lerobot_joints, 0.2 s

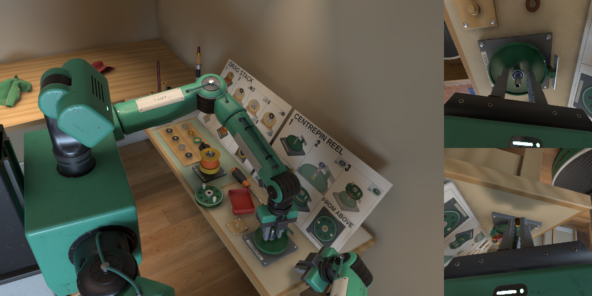R joints 93 56 -108 98 -51 57 -98, 576 -223 49, -9 64 -77, -86 -44 -27, 8. L joints 100 3 -109 86 101 -73 -18, 552 -95 49, 1 0 -100, 99 -14 1, 33. Torso joints 523. Base. Camera 85 -654 949, 34 70 -63, 92 -39 6
{"right_j1.pos": 93.2, "right_j2.pos": 56.4, "right_j3.pos": -107.9, "right_j4.pos": 97.6, "right_j5.pos": -50.6, "right_j6.pos": 56.9, "right_j7.pos": -98.3, "right_grip.pos": 7, "left_j1.pos": 99.9, "left_j2.pos": 3.0, "left_j3.pos": -108.7, "left_j4.pos": 86.3, "left_j5.pos": 100.9, "left_j6.pos": -72.8, "left_j7.pos": -17.6, "left_grip.pos": 30, "t1.pos": 523.0, "forward.pos": 0.0, "left.pos": 0.0, "turn_left.pos": 0.0}

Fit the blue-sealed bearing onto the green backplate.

{"right_j1.pos": 93.2, "right_j2.pos": 56.4, "right_j3.pos": -107.9, "right_j4.pos": 97.7, "right_j5.pos": -50.7, "right_j6.pos": 56.9, "right_j7.pos": -98.3, "right_grip.pos": 0, "left_j1.pos": 100.5, "left_j2.pos": 3.1, "left_j3.pos": -108.0, "left_j4.pos": 86.4, "left_j5.pos": 101.4, "left_j6.pos": -73.6, "left_j7.pos": -17.7, "left_grip.pos": 30, "t1.pos": 523.0, "forward.pos": 0.0, "left.pos": 0.1, "turn_left.pos": 0.0}
